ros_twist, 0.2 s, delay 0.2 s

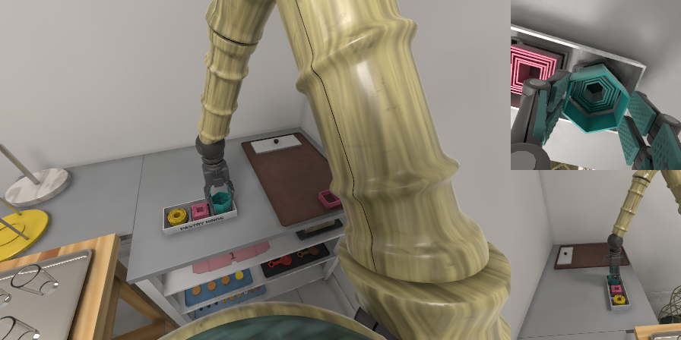R 634 -115 919, -2 0 -100, -10 -99 1, 64. Base. Head -24 41. Camera 127 -34 1479, 69 -31 -66, -41 -91 0

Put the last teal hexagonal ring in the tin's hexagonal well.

twist: {linear: {x: 0.002, y: 0.004, z: -0.022}, angular: {x: 0.00, y: 0.00, z: 0.00}}
gripper: {position: 0.059}
cmd_vel: {linear: {x: 0.000, y: 0.000}, angular: {z: 0.00}}
head: {pan: 0.00, tilt: 0.00}
